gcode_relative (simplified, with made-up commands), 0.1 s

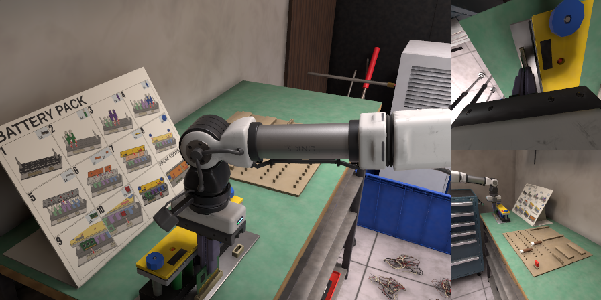R 677 410 60, 0 1 -100, 99 -14 0, 1. Base. Camera 446 924 557, 33 -83 -45, -93 -37 0

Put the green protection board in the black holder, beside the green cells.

G91 G1 X0.1 Y-0.8 Z-1.3 A-0.3 B0.1 C-0.2 S0.2
